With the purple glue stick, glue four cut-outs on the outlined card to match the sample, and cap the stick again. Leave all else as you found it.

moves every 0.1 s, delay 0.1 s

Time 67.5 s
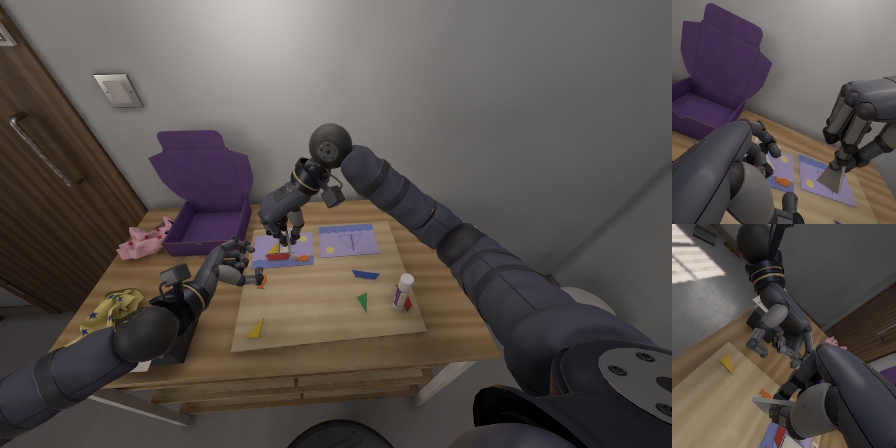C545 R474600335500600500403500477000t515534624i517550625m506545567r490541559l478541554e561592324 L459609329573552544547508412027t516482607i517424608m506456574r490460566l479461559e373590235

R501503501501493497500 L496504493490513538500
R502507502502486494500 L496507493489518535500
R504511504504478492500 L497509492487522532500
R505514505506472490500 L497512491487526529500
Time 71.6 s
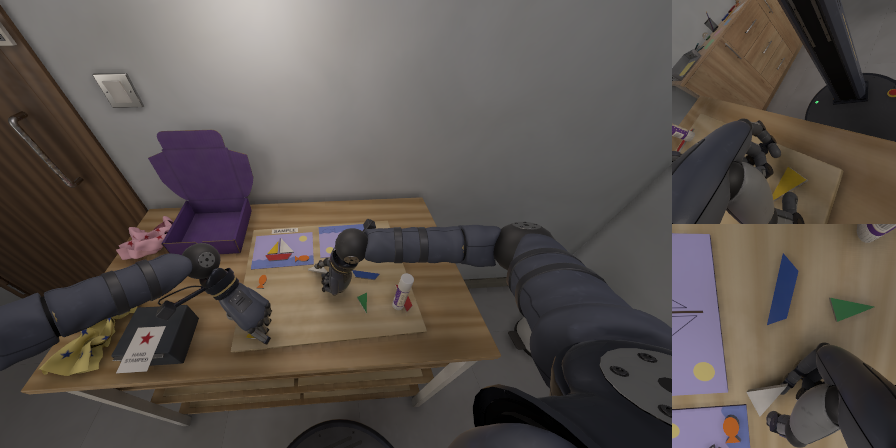C545 R491650349433558547547582467013t515526625i515563626m506544570r490541563l478540556e585588319 L451654308500600500416500554027t516482607i517424608m506457574r490460566l479461559e386579268

R504496497m500500502
R507494495m500500502l501500501
R509492493l500499501
R511491493r500500501
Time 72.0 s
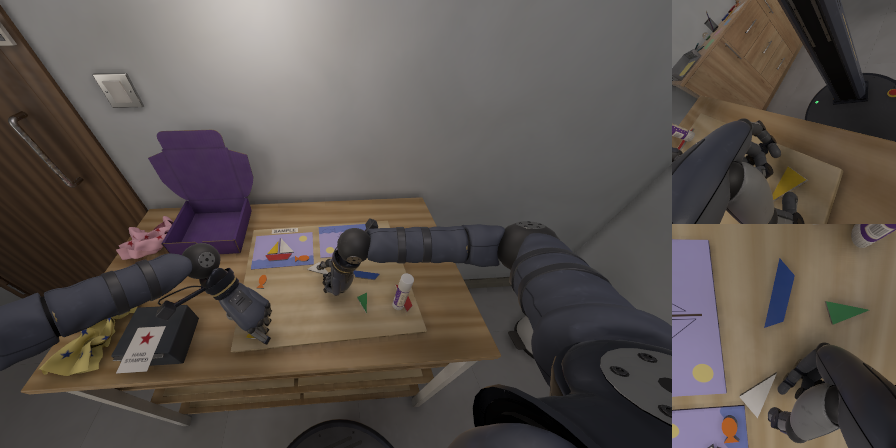C545 R492649348433558546548582467008t515530625i515563625m507544573r490541565l479540559e587587319 L451654308500600500416500554027t516482607i517424608m506457574r490460566l479461559e386579268

R511490493
R511490493
R510488492
R510480493
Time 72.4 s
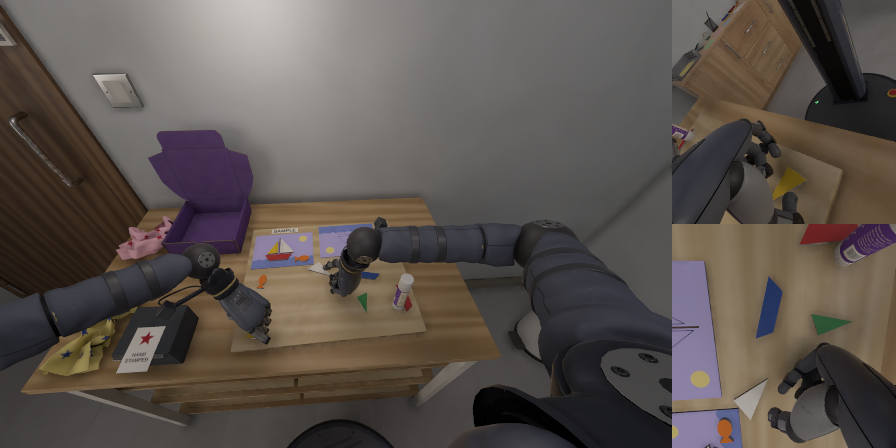C545 R497644345433558547547582467008t515530625i515564625m507544574r490541566l478539560e592584317 L451654308500600500416500554027t516482607i517424608m506456574r490460566l479461559e386579268

R508469494
R507460495500502500500
R507455496499505499500
R508456496496514497500
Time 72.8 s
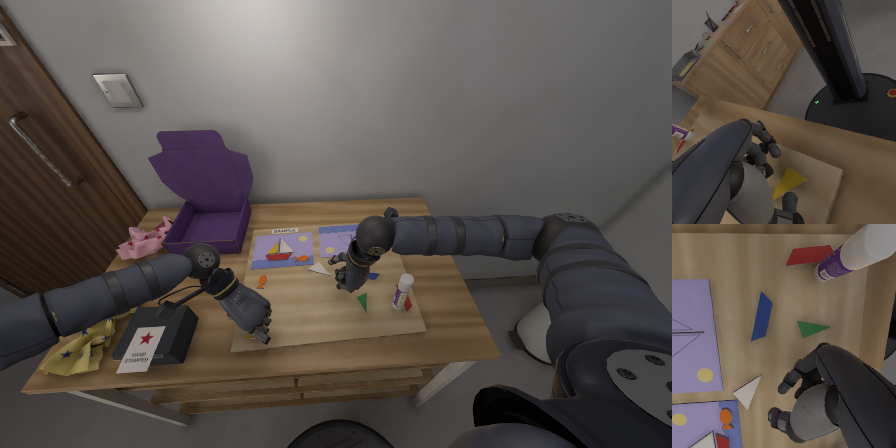C545 R501635343433558547547582467008t515530625i515564625m507544574r490541566l478539560e596579316 L451654308500600500416500554027t516482607i517424608m506456574r490460566l479461559e386579268

R509461496493527494500
R510469497491536492500e477487517
R510476498489540492500e477489516
R510482499488541494500e481492512
